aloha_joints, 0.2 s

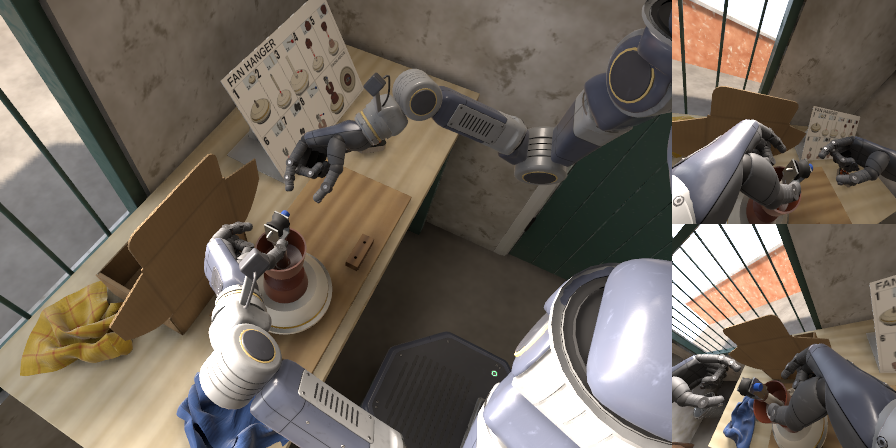R joints 46 22 -65 107 45 -59 55, 475 16 317, -6 87 -49, 98 -3 -17, 25, tips 15 19 124, 15 75 125, 6 44 74, -10 41 65, -21 39 60. L joints 73 24 -64 105 72 -69 23, 477 135 330, -2 -86 -50, -100 0 3, 30, tips 15 -16 124, 15 -78 125, 7 -44 74, -10 -40 66, -21 -40 59. Torso joints 704. Base. Camera 229 390 910, 24 -48 -84, -87 -48 3
[1.267, 0.425, -1.116, 1.827, 1.263, -1.200, 0.406, 0.31, 0.015, -0.016, 0.124, 0.015, -0.078, 0.125, 0.007, -0.044, 0.074, -0.010, -0.040, 0.066, -0.021, -0.040, 0.059, 0.795, 0.380, -1.139, 1.872, 0.792, -1.032, 0.955, 0.26, 0.015, 0.019, 0.124, 0.015, 0.075, 0.125, 0.006, 0.044, 0.074, -0.010, 0.041, 0.065, -0.021, 0.039, 0.060, 0.704, 0.000, 0.000, 0.000]

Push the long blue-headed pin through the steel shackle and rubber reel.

[1.340, 0.486, -1.069, 1.821, 1.368, -1.287, 0.375, 0.31, 0.015, -0.016, 0.124, 0.015, -0.078, 0.125, 0.007, -0.044, 0.074, -0.010, -0.040, 0.066, -0.021, -0.040, 0.059, 0.966, 0.354, -1.134, 1.951, 0.899, -1.160, 0.848, 0.26, 0.015, 0.019, 0.124, 0.015, 0.075, 0.125, 0.006, 0.044, 0.074, -0.010, 0.041, 0.065, -0.021, 0.039, 0.060, 0.704, 0.000, 0.000, 0.000]
